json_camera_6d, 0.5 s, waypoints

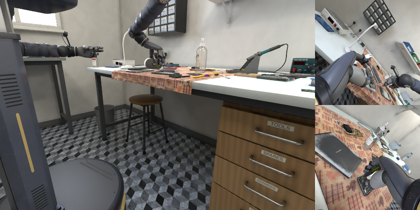R 4 -253 974, 16 94 28, 99 -15 -7, 15, tips 15 32 124, 24 61 125, 6 62 125, -10 40 66, -21 39 59. L -383 -367 1047, 97 7 -23, -24 28 -93, 35, tips 15 -22 124, 24 -72 125, 6 -72 125, -10 -40 66, -22 -39 59. Base. Camera 856, 0 -96 -29
{"right": {"position": [0.004, -0.253, 0.974], "rotation": [0.023, -0.292, 0.956, 0.986, -0.149, -0.069], "gripper": 0.015, "thumb": [0.015, 0.032, 0.124], "index": [0.024, 0.061, 0.125], "middle": [0.006, 0.062, 0.125], "ring": [-0.010, 0.040, 0.066], "little": [-0.021, 0.039, 0.059]}, "left": {"position": [-0.383, -0.367, 1.047], "rotation": [-0.003, -0.956, -0.293, -0.243, 0.285, -0.927], "gripper": 0.035, "thumb": [0.015, -0.022, 0.124], "index": [0.024, -0.072, 0.125], "middle": [0.006, -0.072, 0.125], "ring": [-0.010, -0.040, 0.066], "little": [-0.022, -0.039, 0.059]}, "base": [0.000, 0.000, 0.000]}

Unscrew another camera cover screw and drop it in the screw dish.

{"right": {"position": [0.004, -0.244, 0.976], "rotation": [0.023, -0.284, 0.959, 0.988, -0.142, -0.066], "gripper": 0.004, "thumb": [0.016, 0.040, 0.123], "index": [0.023, 0.056, 0.124], "middle": [0.006, 0.057, 0.124], "ring": [-0.010, 0.040, 0.065], "little": [-0.021, 0.039, 0.059]}, "left": {"position": [-0.382, -0.367, 1.049], "rotation": [-0.001, -0.956, -0.292, -0.243, 0.283, -0.928], "gripper": 0.035, "thumb": [0.016, -0.022, 0.124], "index": [0.024, -0.071, 0.125], "middle": [0.006, -0.072, 0.125], "ring": [-0.010, -0.040, 0.066], "little": [-0.021, -0.039, 0.059]}, "base": [0.000, 0.000, 0.000]}
